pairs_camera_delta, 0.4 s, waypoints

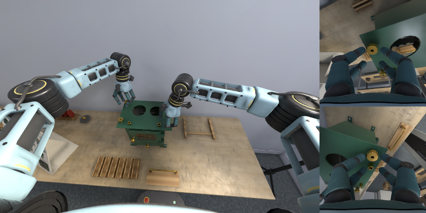R 29 75 558, -24 68 69, 28 73 -62, 31, tips 18 -24 131, 19 24 131, -19 23 131, -19 -23 131. L -195 -24 640, -9 80 59, 92 29 -25, 31, tips 19 24 131, 19 -23 131, -19 -23 131, -19 23 131. Base. Camera 782, 0 -64 -77

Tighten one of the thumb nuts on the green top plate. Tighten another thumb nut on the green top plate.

R: position x=+11 y=+9 z=-8 rotation rx=-0.3 ry=-37.3 rz=-44.2 grip=-1 thumb thumb_x=+0 thumb_y=+0 thumb_z=+0 index index_x=+0 index_y=+1 index_z=+0 middle middle_x=+0 middle_y=+0 middle_z=+0 ring ring_x=+0 ring_y=+0 ring_z=+0 | L: position x=+16 y=-1 z=+1 rotation rx=-0.2 ry=-37.0 rz=-44.1 grip=-1 thumb thumb_x=+0 thumb_y=+0 thumb_z=+0 index index_x=+0 index_y=+0 index_z=+0 middle middle_x=+0 middle_y=+0 middle_z=+0 ring ring_x=+0 ring_y=+0 ring_z=+0 | base forward=+0 left=+0 turn_left=+0.0
